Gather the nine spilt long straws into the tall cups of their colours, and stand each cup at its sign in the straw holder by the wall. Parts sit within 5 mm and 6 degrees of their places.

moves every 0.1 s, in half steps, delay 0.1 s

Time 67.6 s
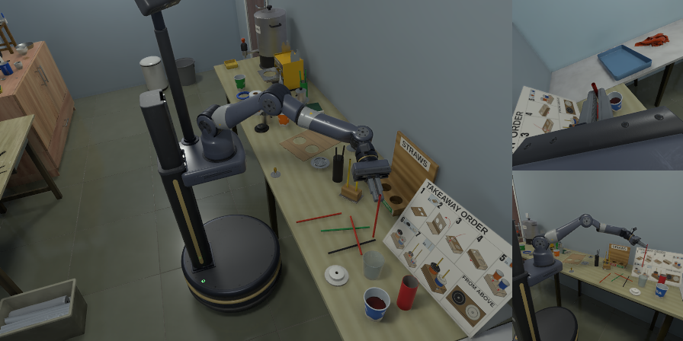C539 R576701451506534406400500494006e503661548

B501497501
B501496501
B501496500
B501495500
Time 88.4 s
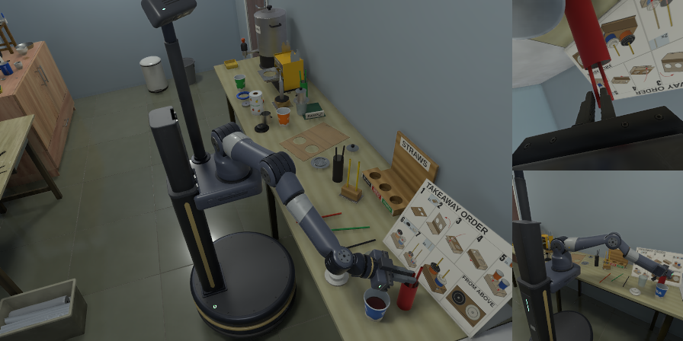C539 R596742410594532492510495599017e500685478

R497496503
R486482503
R472468505
R452462519500498503500
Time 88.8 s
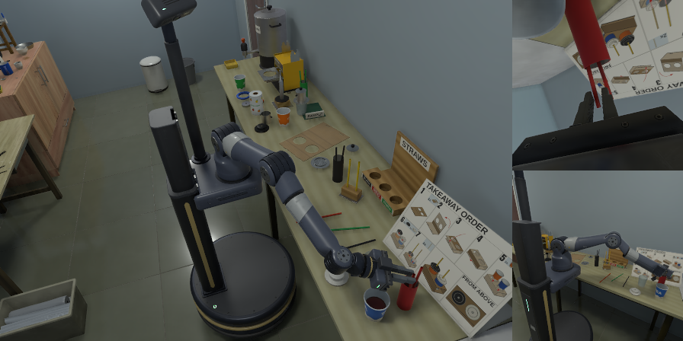C539 R594740410594532492510495599017e499680478

R439472535499494507500
R436502557497490514500
R437534576497486517500
R440550581497484520500
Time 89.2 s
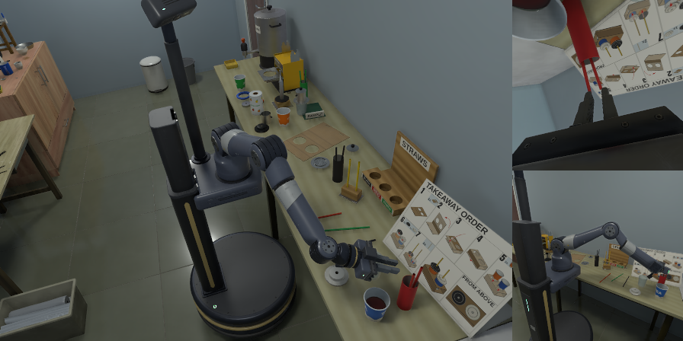C539 R582738419592539496505497600017e493665481

R440556584497484520507
R444554586497484520500
R445556584497484520500
R445558584496484518500
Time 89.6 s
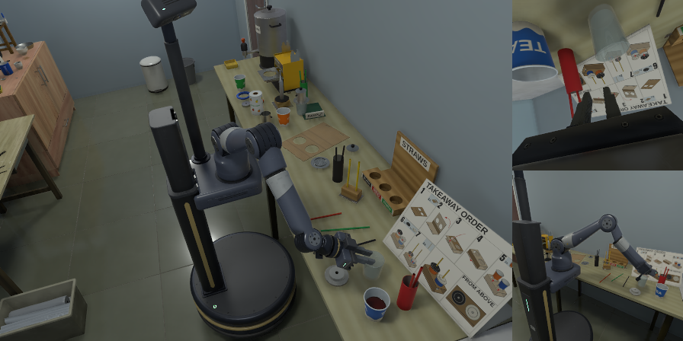C539 R569750437585552505494500600024e491658484

R444558583496486518500
R444558583497484520500
R447556580497484520500
R448554579497486520500
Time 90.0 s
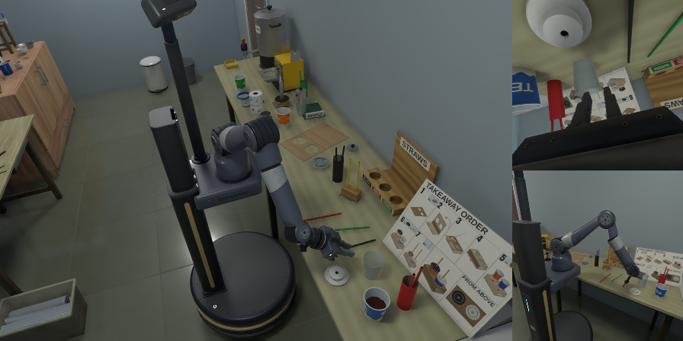C539 R557764454576563512483501599024e490655486

R451546570497488517500
R461536555498490513500
R471526539500492508500
R483514522
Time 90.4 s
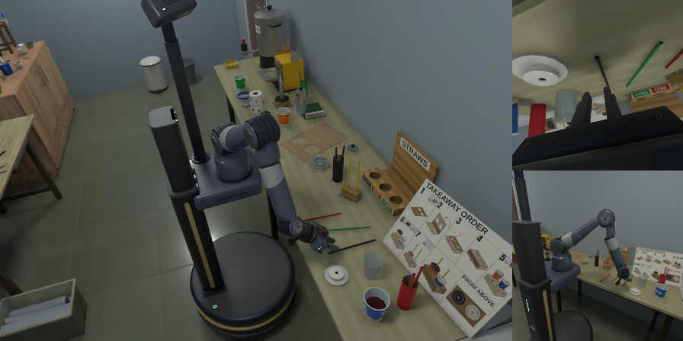C539 R547773468568572517475501597024e491654486

R494504508500498503500
hold
hold
hold
